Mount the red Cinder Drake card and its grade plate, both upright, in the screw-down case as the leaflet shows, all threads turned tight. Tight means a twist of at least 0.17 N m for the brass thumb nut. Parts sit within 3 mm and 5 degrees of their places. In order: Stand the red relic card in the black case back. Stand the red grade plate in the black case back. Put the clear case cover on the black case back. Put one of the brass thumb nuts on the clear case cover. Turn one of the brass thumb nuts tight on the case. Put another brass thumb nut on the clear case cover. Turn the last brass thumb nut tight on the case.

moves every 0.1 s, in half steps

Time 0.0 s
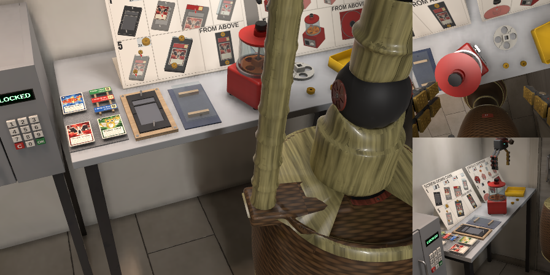C541 R549622524500600501599500514132e566507431

R504496497500500500460
R489496492500500500460
R466492484500500500460
R439490474
R419486466500498500500
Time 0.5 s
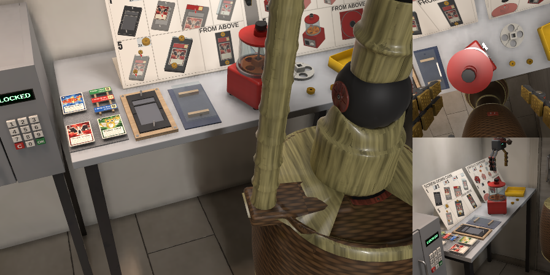C541 R539621520501600501599499514123e565507429

R406490459499496502460
R401498456499496502460
R403514457499496502460
R406526459499496502466
R408536460498494504500
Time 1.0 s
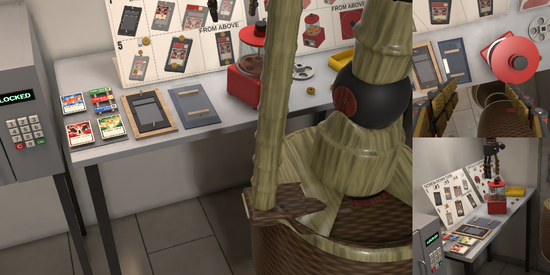C541 R512625510502600501598498518078e559507428

R410544461500494504500
R410546461
R411544459499496502500
R411544459499494502500
R408544460
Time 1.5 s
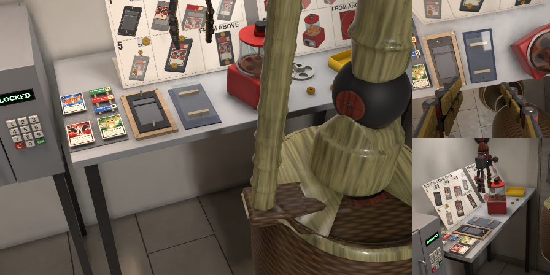C541 R487637500502600501597498522068e548511434

R408542460498496504500
R409540458498494504500
R409540458500494504500
R408540460501494503500
R408540460499494502500
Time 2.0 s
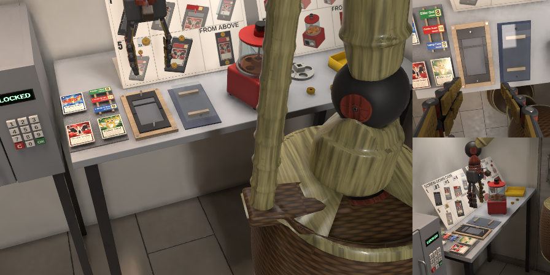C541 R462649489501600501596499527068e532517438

R408540460499494502500
R408540460500494504500
R409540458500494504500
R411542459499494502500
R411546459499494502500
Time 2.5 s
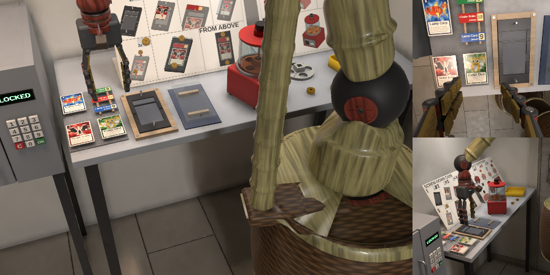C541 R436660478501600500595499532068e513528439

R416552462499494502500
R425558467
R447554476
R472544485500500504500
R491526495
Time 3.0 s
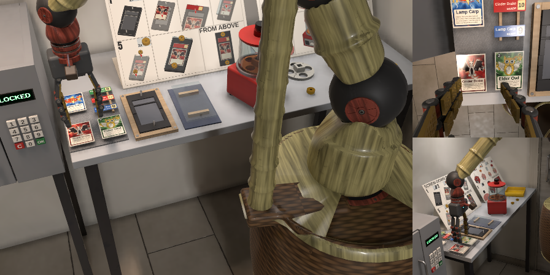C541 R421675472501600500594499534068e498540439

R501508498
hold
R501496498
hold
hold
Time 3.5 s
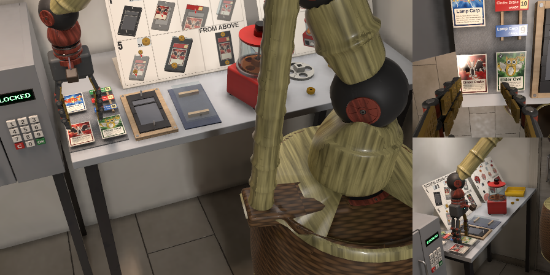C541 R421675472500600500594500534068e497541439

hold
R504492497
hold
hold
hold
R501500498
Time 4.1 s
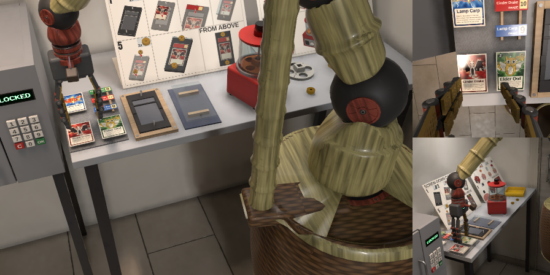C541 R421675472500600500594500534068e497540439

R496508500
R488518501
R485524503
R485526503
R487524502
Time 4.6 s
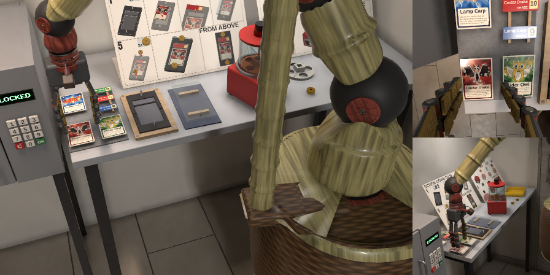C541 R417680473500600500594500534068e493545441

R491520500
R496516498
R501516498
R503514499500498500500
R503512499
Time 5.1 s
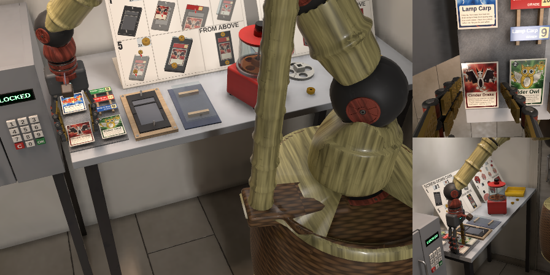C541 R416686473500600500594500535068e490549442

hold
R503500499
hold
hold
R502496496502500501491
hold
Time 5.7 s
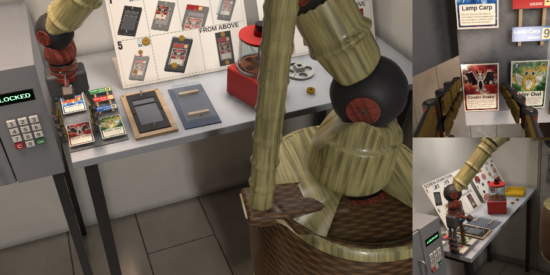C541 R416687473500600500594500535068e490550442

hold
hold
hold
hold
hold
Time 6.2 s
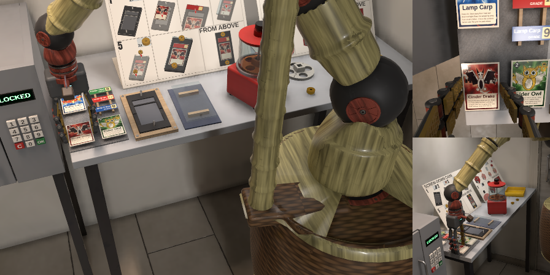C541 R416687473500600500594500535062e490550442

R503496499500500500496
hold
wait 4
R504476500
R510456503
R529438513
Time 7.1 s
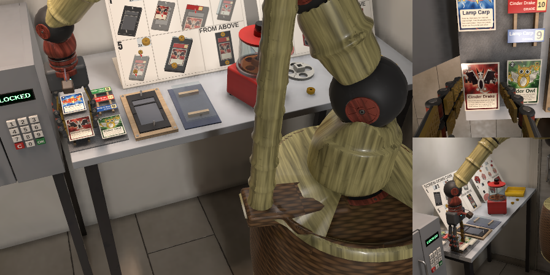C541 R417682474500600501594500535062e492547441

R550438525
R570448535498502499500
R581462539
R587476540
R590486539
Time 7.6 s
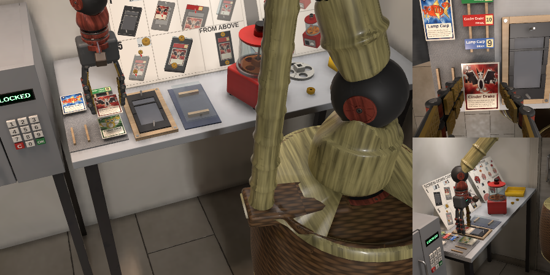C541 R437672484500600499594501534062e506535444

R590496539
R587504540
R580518536
R567530531
R542532520
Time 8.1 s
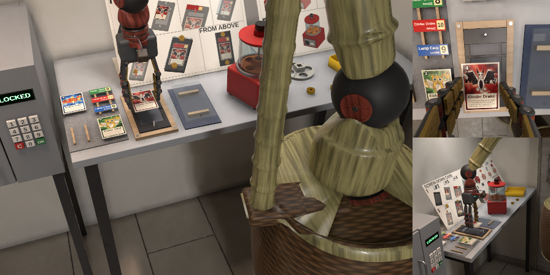C541 R457677494500600499594500534062e516532449

R520528509
R507514499
R504502497
hold
R503496499499500502500
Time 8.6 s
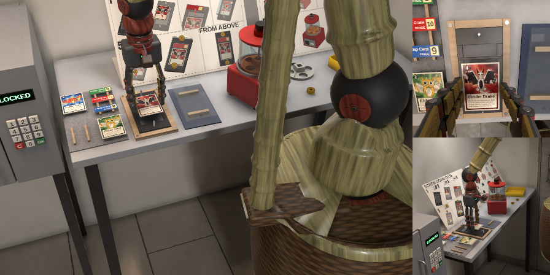C541 R459680494500600500594500534062e515534451

hold
hold
R503510499
R503524499
R503526499
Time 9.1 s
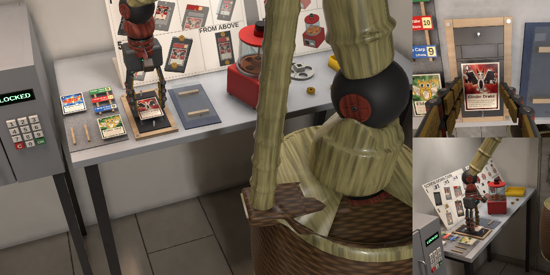C541 R459684495500600499594500534062e514535452

R502518501
R504508497
hold
hold
hold
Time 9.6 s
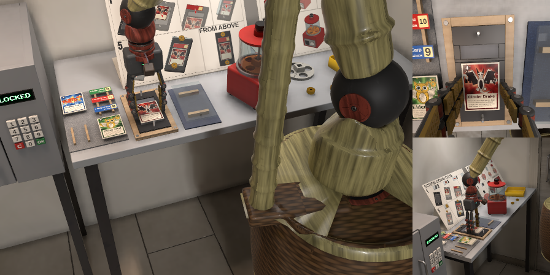C541 R459686494500600499594500534062e513537453

hold
R500498500500500500510
R500496500500500500505
R503496499
hold
hold
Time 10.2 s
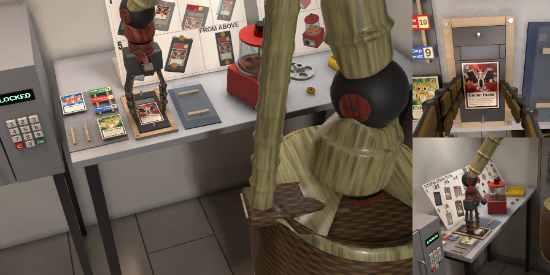C541 R459686495500600499594500534072e513537453

hold
hold
hold
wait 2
R498476499
R492456502
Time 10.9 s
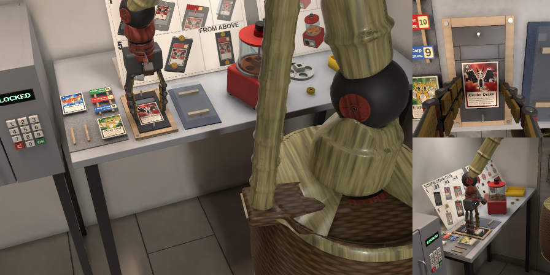C541 R458685495500600499594500534067e513536452

R469444515
R446448525
R427456536
R418466538
R416480539
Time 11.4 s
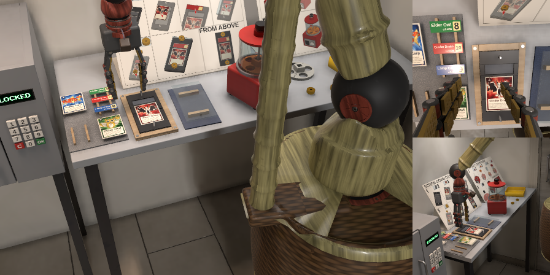C541 R443673502501600499594500534067e509538454

R416492539502500501500
R425512535
R439528529
R463534519
R482528508
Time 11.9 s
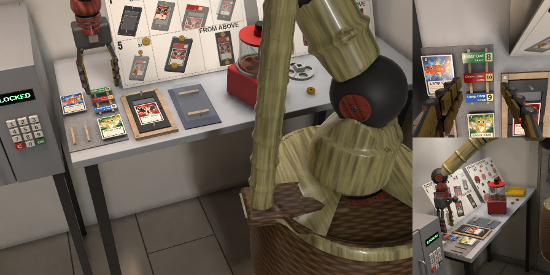C541 R424677511501600499594499534067e497552460

R497514501
hold
hold
hold
R501512498
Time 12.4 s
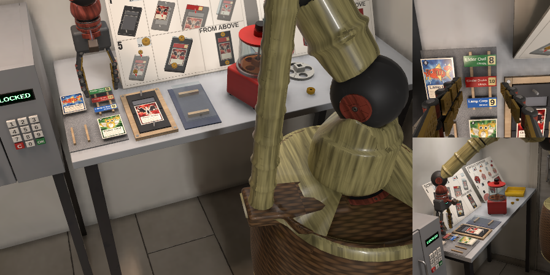C541 R424680512500600500594500534067e496553460

R501526498
R501528498
R501518498
R504514497
R504512497
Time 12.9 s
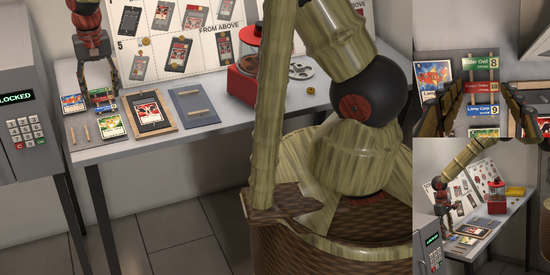C541 R423686512500600500594500534067e495557462

R504506497
R503500499
hold
hold
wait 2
R502496496502500501491
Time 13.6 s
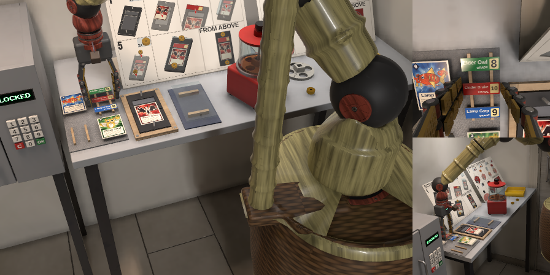C541 R424688512500600500594500534067e494558462

hold
hold
hold
R503496499
hold
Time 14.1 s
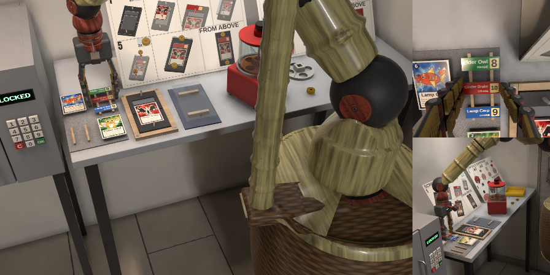C541 R424688512500600500594500534062e494557462

R503496499
hold
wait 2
R505474498
R513452498
R536436497
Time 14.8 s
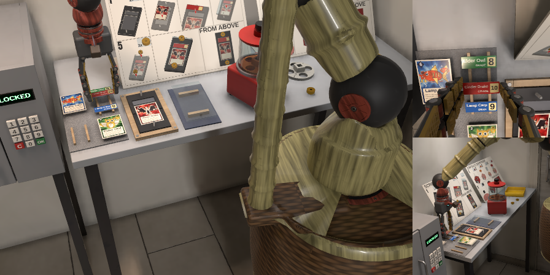C541 R425682512500600501594500534062e496554461

R566438492
R589452491
R599474489
R594504489
R580524491
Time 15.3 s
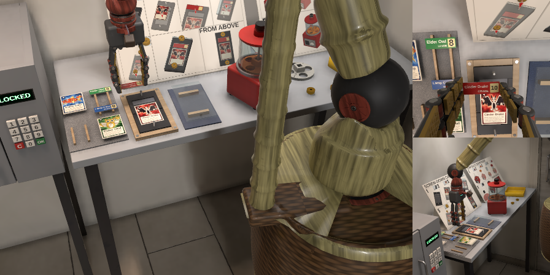C541 R448676509499600501594501534062e510539457

R554536493
R527532496
R511516497
hold
hold
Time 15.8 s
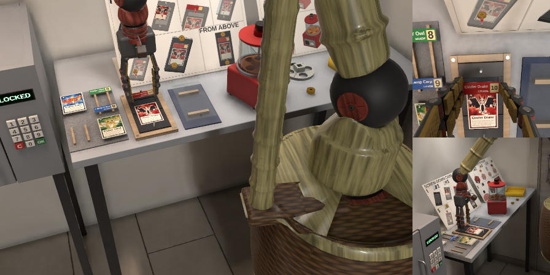C541 R453681509500600500594500534062e512540458

hold
hold
hold
R500508500
R500518500
R503520499
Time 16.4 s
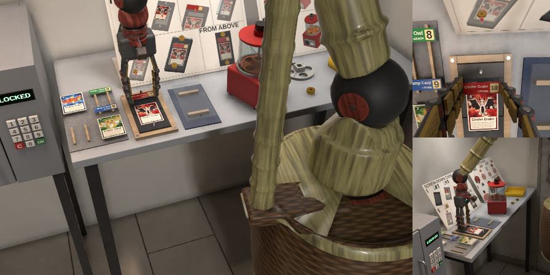C541 R453684509500600500594500534062e511541459

R503512499
R504504497
hold
hold
hold
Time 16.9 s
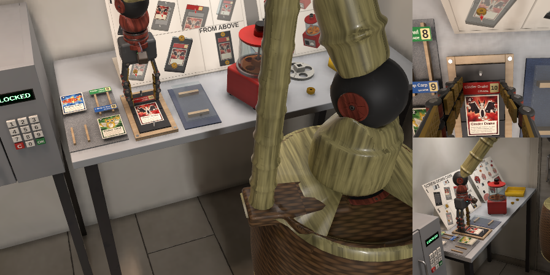C541 R453686509500600500594500534062e510542460

hold
R501496498500500500510
R501496498500500500506
hold
hold
R503496499
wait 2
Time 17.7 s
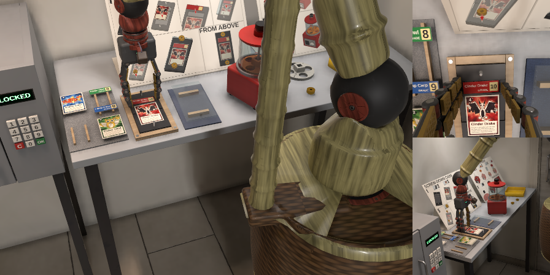C541 R453686509500600500594500534068e510543460

hold
R505496498
R509498500
R511498501
R511498501
hold
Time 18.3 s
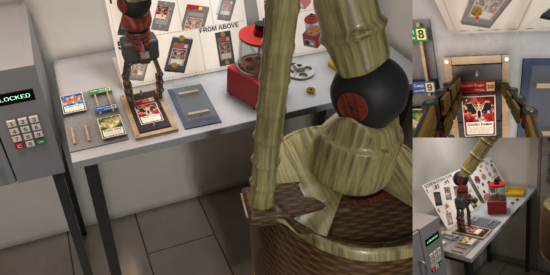C541 R455686510500600500594500534068e511542460

hold
hold
R506472497
R518450496502500501527
R546436495
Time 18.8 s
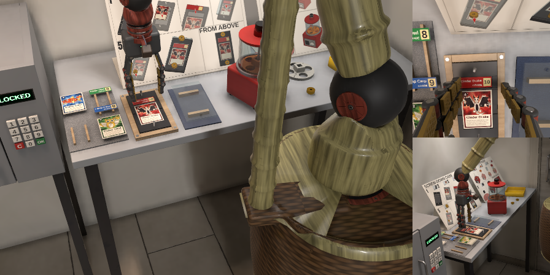C541 R457680509500600501594500534068e514539458

R579440492500502500500
R597452493498504499500
R604468492498504499500
R602496491498504499500
R592518490498504499500
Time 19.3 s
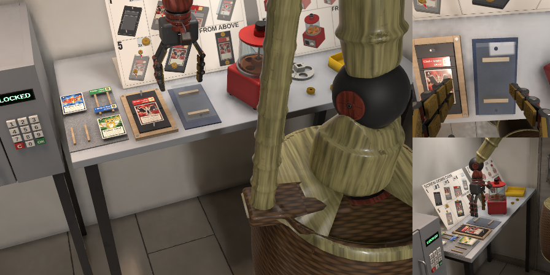C541 R483673507499600500595501531095e530527453

R563534493
R531532496
R511520497
R504504497
hold
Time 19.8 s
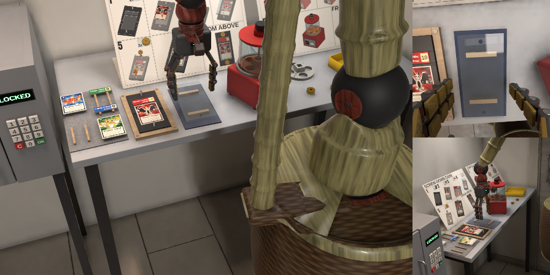C541 R489679506500600500595500531095e532528455

hold
hold
R503512499
R504524500
R504526500
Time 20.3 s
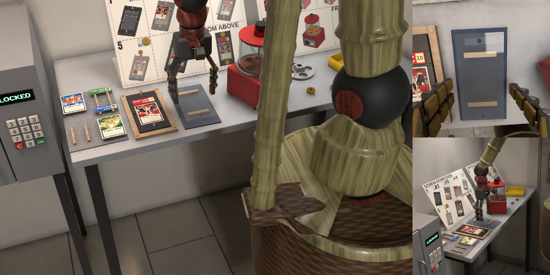C541 R489682507500600500595500531095e531530457

R503518499
R504514497
R504512497
R503506499
hold
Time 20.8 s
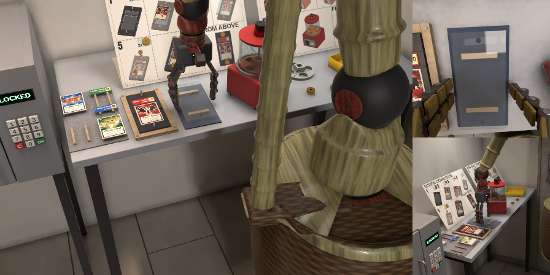C541 R489686507500600500595500531095e529532459

R501496498
hold
hold
hold
R503496499500500500483
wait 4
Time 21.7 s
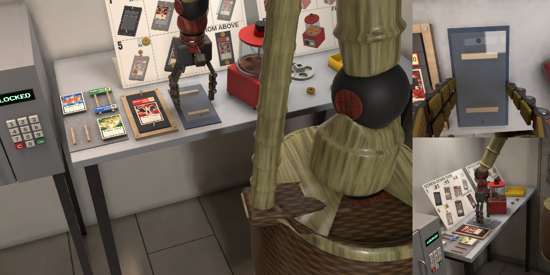C541 R489686507500600500595500531085e529532459

hold
hold
hold
hold
hold
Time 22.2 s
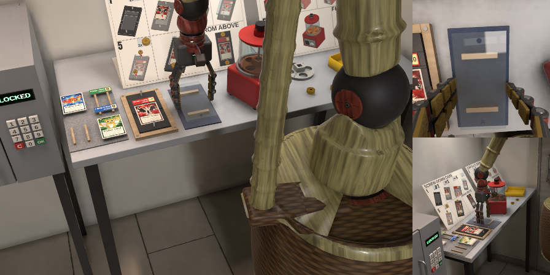C541 R489686507500600500595500531084e529532459

R497474496
R488452493
R459438487500498500500
R433444478500496500500
R410456472
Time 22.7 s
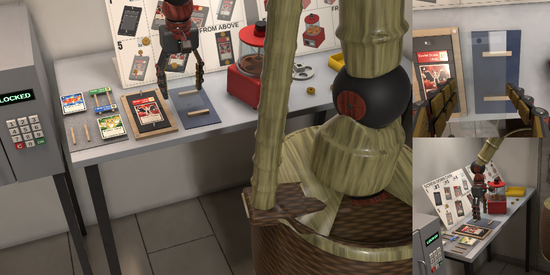C541 R479675503500600501595500532084e529528453

R403476469500496500500
R410502470
R422522472499498502500
R450532480
R478530490
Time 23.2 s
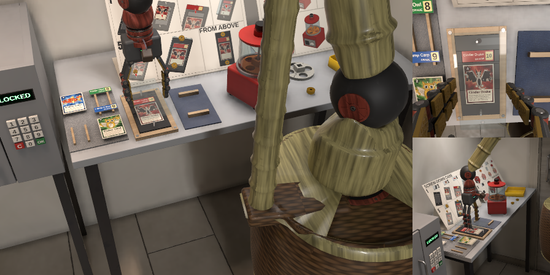C541 R458679497501600500594499534084e516533451

R497518496
R504504497
hold
hold
R501498498
